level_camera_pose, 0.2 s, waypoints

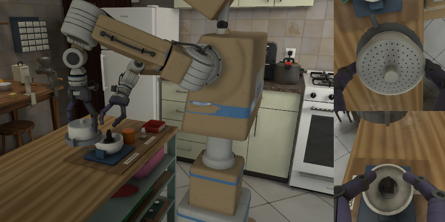R -240 414 1073, -31 64 -70, -92 0 40, 41, tips 0 -29 146, 0 29 146. L -293 356 898, 0 100 0, 87 0 -49, 94, tips 0 58 146, 0 -53 147. Base. Camera 562, 0 32 95, 100 0 0
R440603518469564430408500540041t500500500i500500500 L427589475500600500587500451094t500500500i500500500 B500500500

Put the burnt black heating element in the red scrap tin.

R440607517469564430409500540020t500511500i500488500 L427589475500600500587500451079t500486501i500523499
